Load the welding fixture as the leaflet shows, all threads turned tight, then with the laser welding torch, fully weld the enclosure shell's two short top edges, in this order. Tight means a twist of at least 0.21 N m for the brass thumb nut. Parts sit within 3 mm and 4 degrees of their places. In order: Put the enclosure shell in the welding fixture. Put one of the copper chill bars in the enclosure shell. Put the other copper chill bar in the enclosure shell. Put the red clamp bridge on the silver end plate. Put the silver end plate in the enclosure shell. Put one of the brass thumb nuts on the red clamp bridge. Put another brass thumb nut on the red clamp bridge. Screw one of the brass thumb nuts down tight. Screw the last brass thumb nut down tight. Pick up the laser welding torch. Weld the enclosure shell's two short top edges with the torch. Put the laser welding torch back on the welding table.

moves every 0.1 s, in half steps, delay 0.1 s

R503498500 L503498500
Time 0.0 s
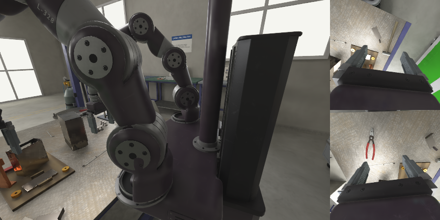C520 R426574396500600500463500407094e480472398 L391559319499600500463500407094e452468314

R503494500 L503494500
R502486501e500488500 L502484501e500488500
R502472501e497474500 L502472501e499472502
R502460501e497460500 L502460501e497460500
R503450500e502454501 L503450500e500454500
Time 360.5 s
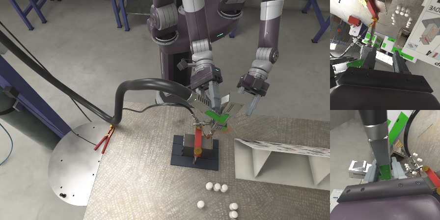C559 R526638334504518402441580512038e507571429 L562665347454542421589524461046e585591441

R407502532496514478500
R407508532497516479500
R406512530497516479500e473498500
R408512530497514479500
R414512529496514482500
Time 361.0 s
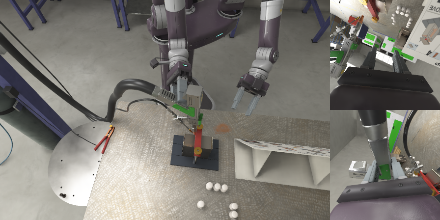C559 R502641341497515401463592515038e499571431 L562665346454542421589524461046e585590440

R427512524497512486500
R444506518497510490500
R465502515497506495500
R485498510
R496494506499502503500
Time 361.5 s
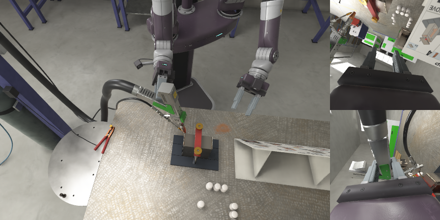C559 R490644345492514401475595516038e495572430 L562665346454542421589524461046e585590440

hold
R502492504
hold
Re500494496 B500500501
B499496508
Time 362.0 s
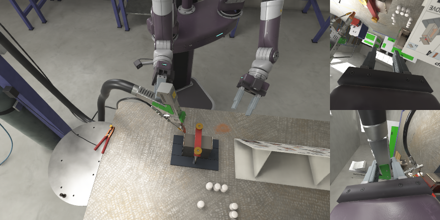C559 R490644345491515402475595517038e495572430 L562665346455542421589524461046e585590440

B496489523
R499494503 L500498504 B494481539
B492474553
B491468564
B490465571
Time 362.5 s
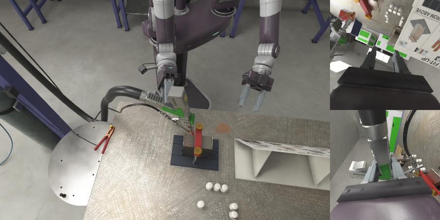C559 R499644340503515401473595513038e494572425 L571665350465542416593524473046e583590445

B490464574
R502494504500498504500 B491465572
B491468565
R502492504498498505500 B492474554
B494481541
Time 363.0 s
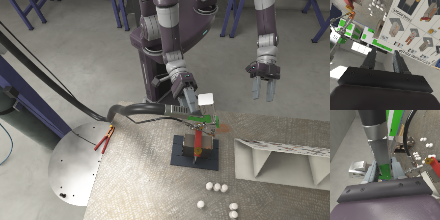C559 R521644331529515405470595506038e494572412 L588665361488542410597524498046e573590456

B497488525
hold
hold
hold
R500492504
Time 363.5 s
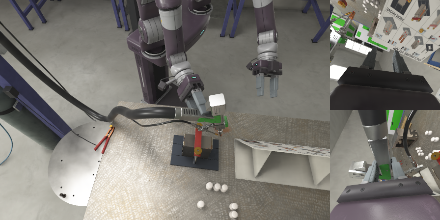C559 R526644331533515407470595505038e494572410 L591665363492542409597524502046e572590458

hold
hold
hold
hold
R491492500498500501500
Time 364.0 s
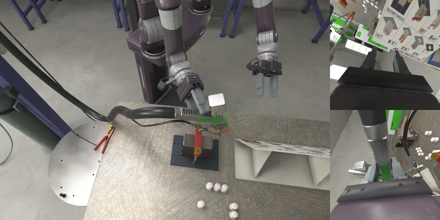C559 R525644331533515407470595505038e494572410 L591665363492542409597524502046e572590458

R481494494501504497500e497498490
R465494484502508490500e496498478 Le501500497
R451496473505514482500
R439504465506518477500
R433510464507520474500
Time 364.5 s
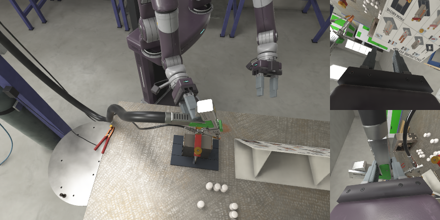C559 R515645324526515405484598512038e492572405 L591665363492542409597524502046e572590457

R432520466509520473500
R434528465509520473500
R437536466511520472500
R439540470511520472500
R439544472511520472500
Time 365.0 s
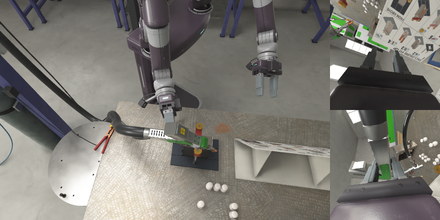C559 R499654314512520403515596522038e488578395 L591665363492542409597524502046e572590457

R442546473511520472500
R447546474511520472500
R451544477513520472500
R455542480513518472500
R455542482513518472500
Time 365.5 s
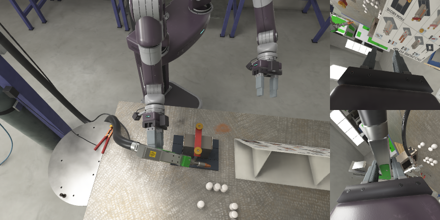C559 R486666307502529404542587527038e485584387 L591665363492542409597524502046e572590457

R459542484514518473500
R462542485516520474500
R467540487518520473500
R468540489518518473500
R469540491516518474500
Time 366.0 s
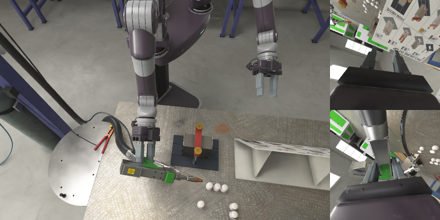C559 R476679301494544411567568529038e481589380 L591665363492542409597524502046e572590457

R469540491517520476500
R471540492519520475500
R473540491520520477500
R472540493520522477500
R472540493521522479500
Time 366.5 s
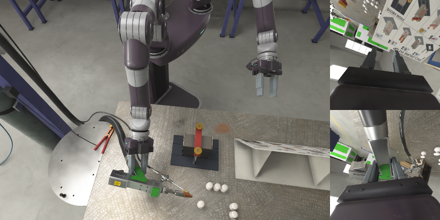C559 R467693297490564424587543525038e476595374 L591665363492542409597524502046e572590457

R472542493521522479500
R472544493521522479500
R474546493522524481500
R474546493523524482500
R475548494523522482500
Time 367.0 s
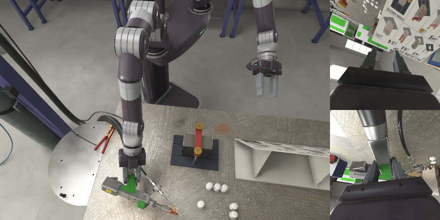C559 R460707294489581442597522512038e472603367 L591665363492542409597524502046e572590457

R475548494523520482500e481554478
R477554494525520483500
R477558494526518485500
R481556494522514487500
R486554498520510486500
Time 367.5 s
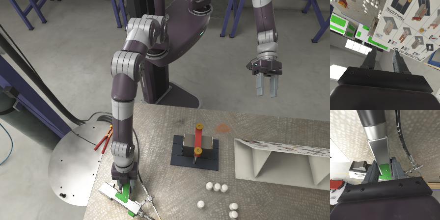C559 R453724291495594466600505500038e467621360 L591665363492542409597524502046e572591458

R488540499513508489500
R494522501505504493500
R498506501501502497500
hold
hold
